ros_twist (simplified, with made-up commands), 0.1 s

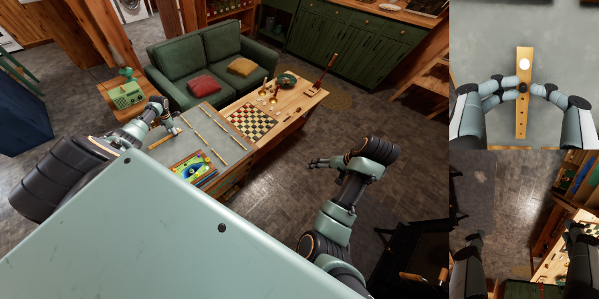R 544 -195 177, 16 0 -99, 0 100 0, 126, tips 0 -75 146, 12 74 147, -12 74 147. L 427 609 27, 0 0 -100, -31 -95 0, 14, tips 0 16 130, 12 -15 131, -12 -15 130. Base. Head 32 58. Camera 112 38 757, 45 28 -85, 53 -85 0

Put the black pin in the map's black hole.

right_twist: {linear: {x: 0.000, y: 0.000, z: 0.000}, angular: {x: 0.00, y: 0.00, z: 0.00}}
right_gripper: {position: 0.126}
right_thumb: {thumb_x: 0.000, thumb_y: 0.000, thumb_z: 0.000}
right_index: {index_x: 0.000, index_y: 0.000, index_z: 0.000}
right_middle: {middle_x: 0.000, middle_y: 0.000, middle_z: 0.000}
left_twist: {linear: {x: 0.000, y: 0.000, z: 0.000}, angular: {x: 0.00, y: 0.00, z: 0.00}}
left_gripper: {position: 0.003}
left_thumb: {thumb_x: 0.000, thumb_y: 0.000, thumb_z: 0.000}
left_index: {index_x: 0.000, index_y: 0.000, index_z: 0.000}
left_middle: {middle_x: 0.000, middle_y: 0.000, middle_z: 0.000}
cmd_vel: {linear: {x: 0.000, y: 0.000}, angular: {z: 0.00}}
head: {pan: 0.00, tilt: 0.00}
